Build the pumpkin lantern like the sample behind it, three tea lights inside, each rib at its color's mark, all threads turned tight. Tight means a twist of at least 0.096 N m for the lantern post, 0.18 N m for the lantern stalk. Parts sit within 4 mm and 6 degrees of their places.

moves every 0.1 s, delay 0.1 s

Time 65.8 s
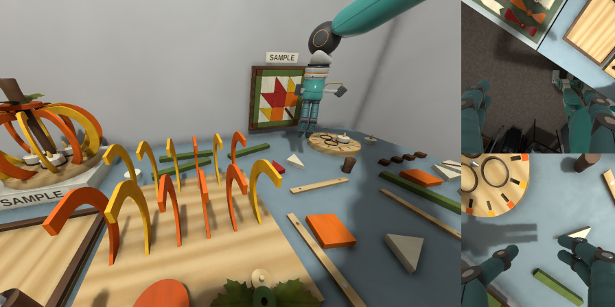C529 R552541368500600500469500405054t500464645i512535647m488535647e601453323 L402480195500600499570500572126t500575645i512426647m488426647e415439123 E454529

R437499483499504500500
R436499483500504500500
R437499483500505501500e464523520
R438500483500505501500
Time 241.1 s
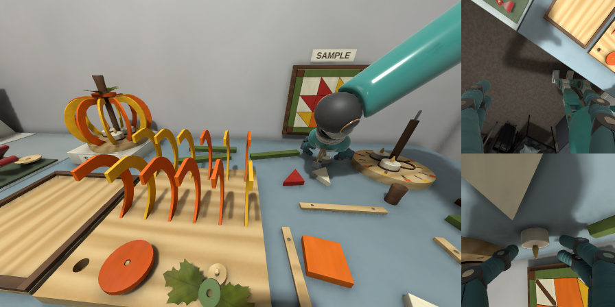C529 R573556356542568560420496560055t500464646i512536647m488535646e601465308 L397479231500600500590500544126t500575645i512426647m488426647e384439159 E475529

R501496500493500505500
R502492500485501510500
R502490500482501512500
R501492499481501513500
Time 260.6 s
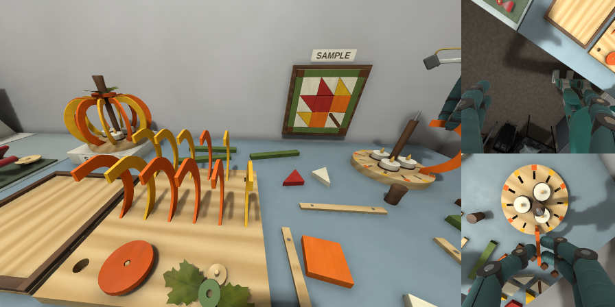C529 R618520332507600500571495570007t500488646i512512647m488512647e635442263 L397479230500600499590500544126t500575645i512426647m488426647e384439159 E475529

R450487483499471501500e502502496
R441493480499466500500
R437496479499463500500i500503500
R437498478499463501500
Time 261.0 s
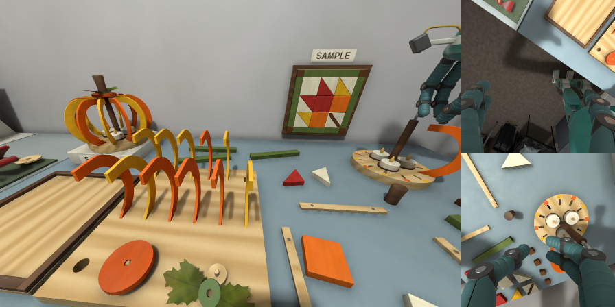C529 R594517321506600503531496595023t500479646i512519647m488519647e633443261 L394480232500600499591500542126t500575645i512426647m488426647e380439161 E475529

R436497478499463501500
R437497478498463500500
R436498479498463500500
R436499479499463501500
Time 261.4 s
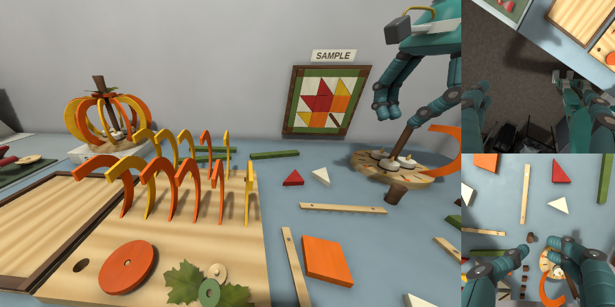C529 R566516312505600504476497597023t500479646i512520647m488520647e627443275 L394480232500600499591500542126t500575645i512426647m488426647e380439161 E475529

R436499478499463501500e467499544
R437499478499463500500e458496547
R438500479499463500500
R437500479499463500500
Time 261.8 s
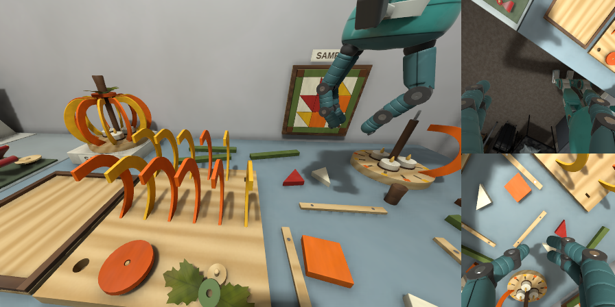C529 R540515304503600505426498567023t500479646i512520647m488520647e611442297 L397479230500600499590500544126t500575645i512426647m488426647e384439159 E475529

R437500479499463500500
R439501479499465499500e435499533
R445504480499468500500e438500524
R460511486500477500500
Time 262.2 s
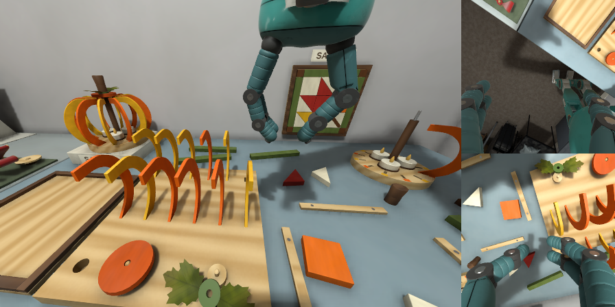C529 R514516295501600505402500521023t500479646i512520647m488520647e583442312 L397480231500600499590500544126t500575645i512426647m488426647e384439159 E475529

R476517492500486500500
R490512496500493501500
hold
hold
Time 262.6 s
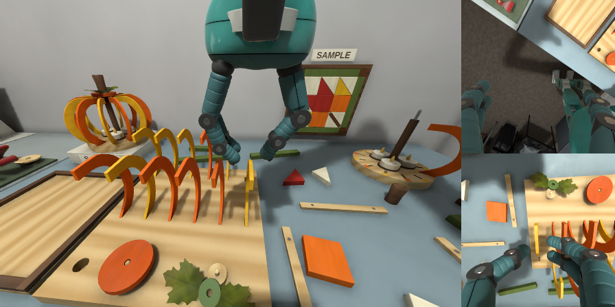C529 R507520293500600505400500507023t500479646i512520647m488520647e575444314 L397479231500600499590500544126t500575645i512426647m488426647e384439159 E475529

hold
R500506501t500505500i500495500m500496500
R500513501m500495500
R500515500t500505500i500494500m500495500
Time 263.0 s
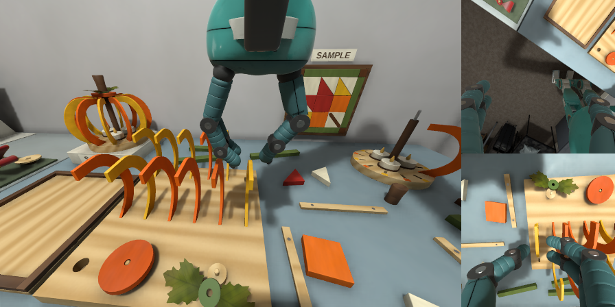C529 R506523292500600505400500509018t500482646i512517647m488517647e573446313 L394480232500600499591500542126t500575645i512426647m488426647e380439161 E475529

R500512500t500505500i500494500m500495500
R500507500t500505500i500494500m500495500
R500502500t500505500i500494500m500495500
Rt500505500i500494500m500495500
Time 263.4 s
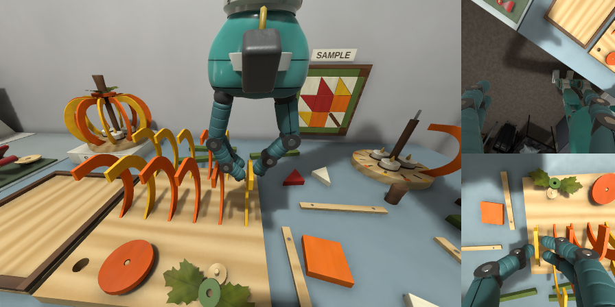C529 R507526293500600505400500507006t500488646i512510647m488512647e574448315 L397479230500600499590500544126t500575645i512426647m488426647e384439159 E475529

Rt500505500i500494500m500495500
Rt500501500i500498500m500495500
Rt500504498i500496498m500497499
R500496500t500511495i500492496m500493497
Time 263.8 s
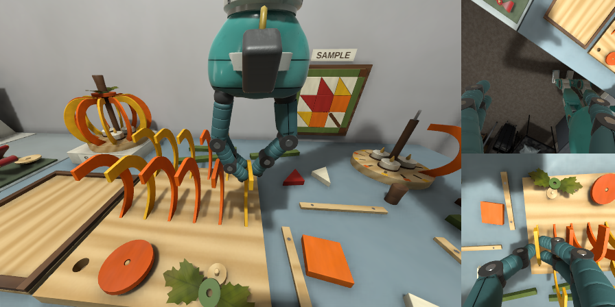C529 R507526293500600505400500507002t500489646i512508648m488509647e574448315 L397479231500600499590500544126t500575645i512426647m488426647e384439159 E475529

R500490500t500517491i500488493m500489494
R500485500t500517491i500487494m500488494
R500483500t500517491i500486494m500488494
R500489500
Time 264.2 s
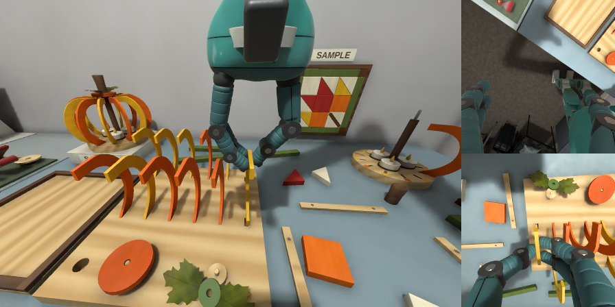C529 R507520293500600505400500507000t500491645i512507647m488508646e575445315 L397479230500600499590500544126t500575645i512426647m488426647e384439159 E475529

R500496500t500516492
hold
hold
hold
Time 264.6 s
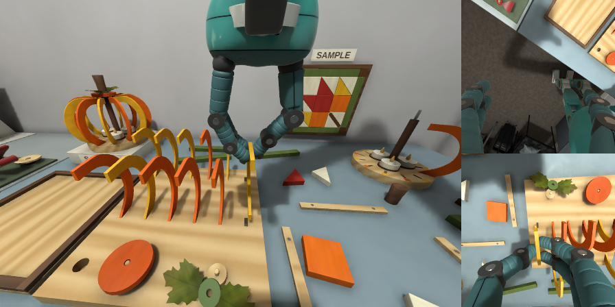C529 R507519293500600505400500507000t500491645i512507647m488508646e575444314 L397479231500600499590500544126t500575645i512426647m488426647e384439159 E475529

hold
hold
hold
hold
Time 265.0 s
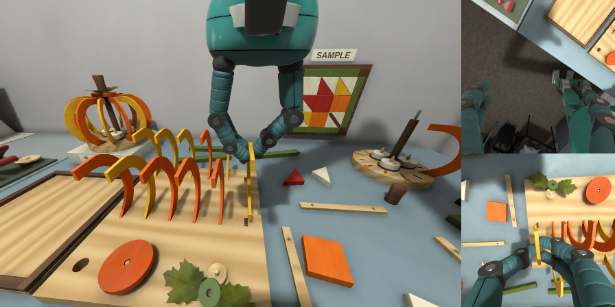C529 R507519293500600505400500507000t500491645i512507647m488508646e575444314 L397479231500600499590500544126t500575645i512426647m488426647e384439159 E475529

R507490503500503500500
R517479507500507500500
R532476513500512500500
R546478518500517500500e556487476
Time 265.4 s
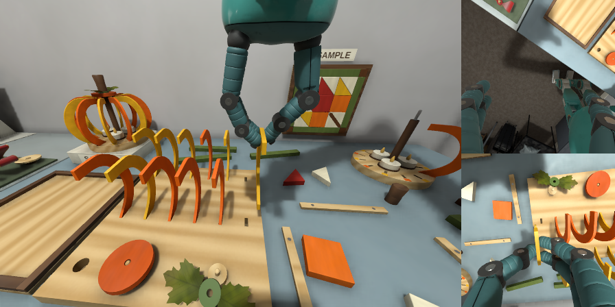C529 R515512296501600505402500517000t500491645i512507647m488508646e585441311 L397479230500600500590500544126t500575645i512426647m488426647e385439159 E475529

R554481521500520501500
R556483522500520501500
R557485523500521500500
R556483524500521500500
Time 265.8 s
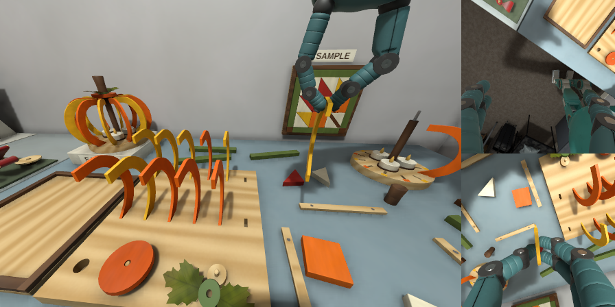C529 R536503305500600505412498547000t500491645i512507647m488508646e609437294 L393477232500600499590500543126t500575645i512426647m488426647e380436160 E475529

R556482523500521500500
R557483523500521499500
R557483522501521499500
R557484522501521500500
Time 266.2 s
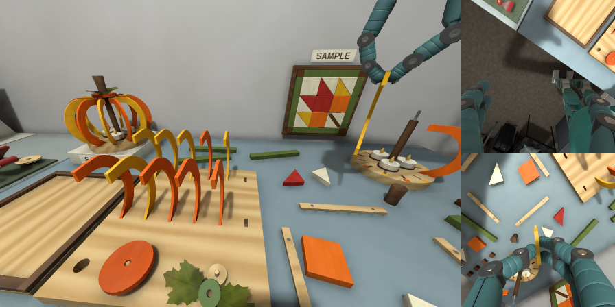C529 R564498315502600505432498573000t500491645i512507647m488508646e627441276 L396480232500600500591500542126t500575645i512426647m488426647e382439161 E475529

R557484523501521500500
R557484523500521500500
R557484523501522499500e509505483
R556485524501522499500
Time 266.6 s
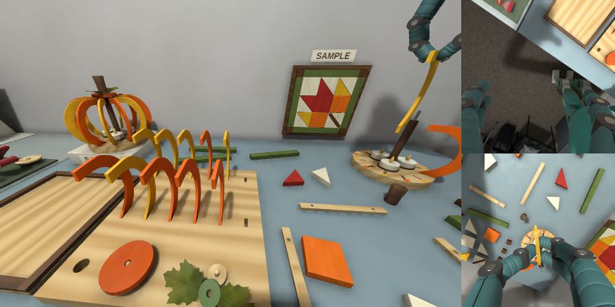C529 R589491325502600505459497591000t500491645i512507647m488508646e633442265 L396480233500600500591500542126t500575645i512426647m488426647e382439161 E475529

R556487525501522499500
R556490525501522499500
R554500524501524499500
R549513521501525500500
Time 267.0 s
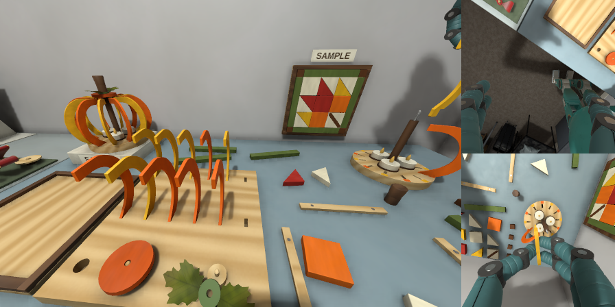C529 R613487336504600504491496600000t500491645i512507647m488508646e634442265 L397480230500600500590500544126t500575645i512426647m488426647e384439159 E475529

R538532512501525499500
R527548504501524499500
R516555498502520499500e503505495
R508555495501515499500
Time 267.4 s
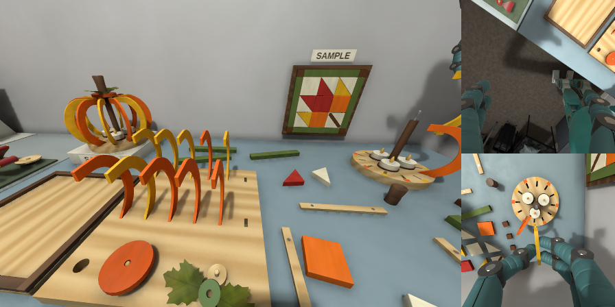C529 R626505339505600503526495597000t500491645i512507647m488508646e635443264 L397480231500600500590500544126t500575645i512426647m488426647e384439159 E475529

R500544496501510500500
R497531498501506500500
R497516500
hold
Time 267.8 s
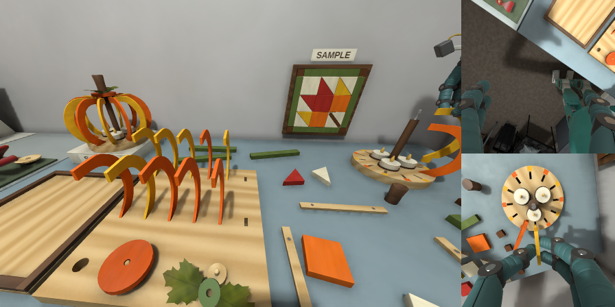C529 R625519338506600503536495593000t500491645i512507647m488508646e634443265 L397479230500600500590500544126t500575645i512426647m488426647e384439159 E475529

R500500500
hold
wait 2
R499504501
R498508501501500501500
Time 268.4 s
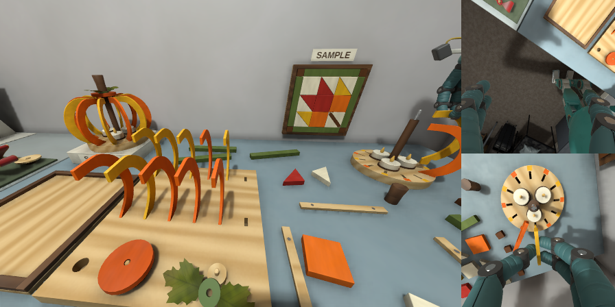C529 R625520338506600504535494593000t500491645i512507647m488508646e634443266 L397479230500600499590500544126t500575645i512426647m488426647e384439159 E475529

R499510500
R500508500
R500505500
hold
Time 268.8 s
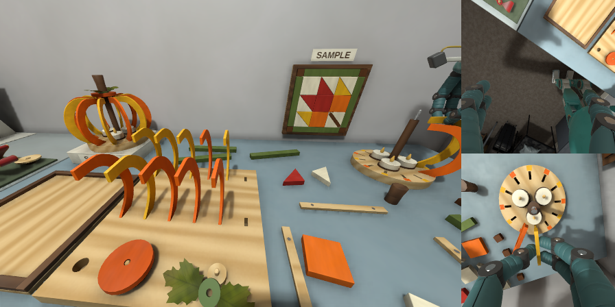C529 R625523338505600504536494593000t500491645i512507647m488508646e634443266 L397479231500600499590500544126t500575645i512426647m488426647e384439159 E475529

hold
hold
hold
hold
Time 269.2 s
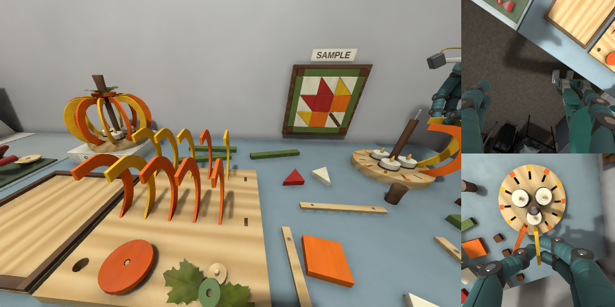C529 R625523338505600504536494593000t500491645i512507647m488508646e634443266 L397479231500600499590500544126t500575645i512426647m488426647e384439159 E475529

R500503500
R500507500
R500508500
R500506500
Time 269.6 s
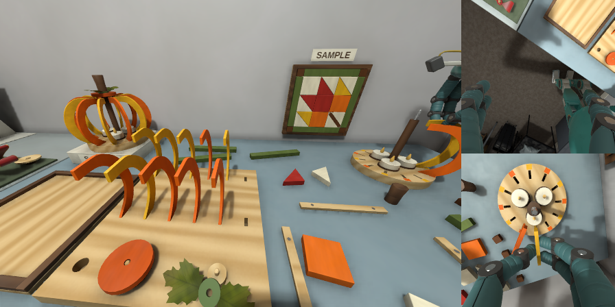C529 R624525336505600504537494593000t500491645i512507647m488508646e632444264 L394479232500600499591500542126t500575645i512426647m488426647e380439161 E475529

R500504500
hold
hold
hold
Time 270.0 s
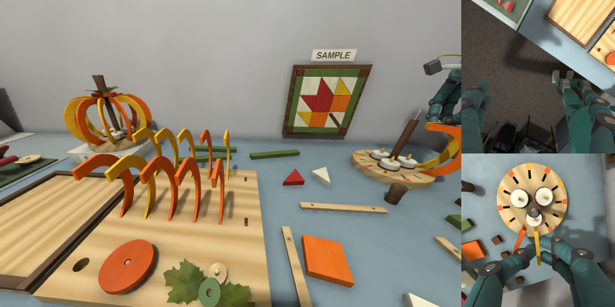C529 R624526336505600505537494593000t500491645i512507647m488508646e632444264 L394479232500600500591500542126t500575645i512426647m488426647e380439161 E475529

R500500500t500508497i500493497m500494498
Rt500499500i500499500m500499500
R501498501t500499500i500501500m500501500
R500495501t500498500i500503500m500503500
